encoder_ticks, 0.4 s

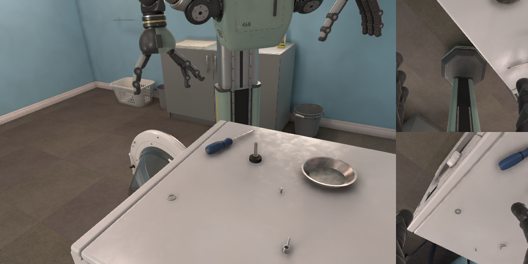R joints -24 127 22 104 -68 27 36, 502 -448 233, 12 0 -99, 0 100 0, 118, tips 0 -69 145, 23 102 129, 0 66 147, -23 102 129. L joints 137 8 -123 81 -75 50 -114, 555 59 329, 0 0 -100, 0 -100 0, 126, tips 0 76 145, 23 -74 147, 0 -74 147, -23 -74 147. Torso joints 823. Camera 1249 -514 472, -87 18 -46, 23 97 -6
1778,3496,2298,3232,1270,2353,2460,118,0,-69,145,23,102,129,0,66,147,-23,102,129,3605,2139,649,2967,1197,2611,748,126,0,76,145,23,-74,147,0,-74,147,-23,-74,147,823

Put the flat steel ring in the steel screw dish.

1962,3271,2190,3390,1290,2104,2451,90,0,-57,145,23,102,129,0,49,146,-23,102,129,3604,2140,648,2968,1198,2610,747,126,0,76,145,23,-74,147,0,-74,147,-23,-74,147,823
